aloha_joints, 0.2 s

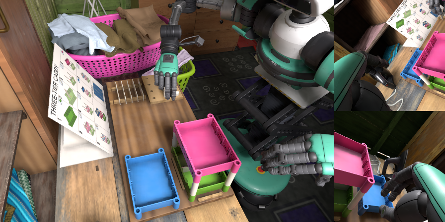R joints 106 60 -86 115 95 -31 -3, 567 -51 235, 16 36 -92, 53 76 39, 13, tips 15 33 124, 24 61 126, 6 61 125, -10 40 66, -21 39 60. L joints 46 70 14 103 104 -87 -26, 520 364 360, 17 -18 -97, -67 70 -25, 96, tips 15 12 123, 21 -106 124, 4 -106 125, -12 -107 122, -28 -104 102. Torso joints 90. Base. Camera 863 449 752, -34 -61 -72, -89 45 4
[0.798, 1.217, 0.236, 1.794, 1.823, -1.512, -0.453, 1.00, 0.015, 0.012, 0.123, 0.021, -0.106, 0.124, 0.004, -0.106, 0.125, -0.012, -0.107, 0.122, -0.028, -0.104, 0.102, 1.849, 1.046, -1.506, 2.005, 1.655, -0.542, -0.060, 0.13, 0.015, 0.033, 0.124, 0.024, 0.061, 0.126, 0.006, 0.061, 0.125, -0.010, 0.040, 0.066, -0.021, 0.039, 0.060, 0.090, 0.000, 0.000, 0.000]

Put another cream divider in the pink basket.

[0.806, 1.220, 0.233, 1.793, 1.826, -1.513, -0.452, 1.00, 0.015, 0.012, 0.123, 0.021, -0.106, 0.124, 0.004, -0.106, 0.125, -0.012, -0.107, 0.122, -0.028, -0.104, 0.102, 1.916, 1.113, -1.581, 2.013, 1.517, -0.569, 0.150, 0.13, 0.015, 0.033, 0.124, 0.024, 0.061, 0.125, 0.006, 0.060, 0.125, -0.010, 0.040, 0.066, -0.021, 0.039, 0.059, 0.089, 0.000, 0.000, 0.000]
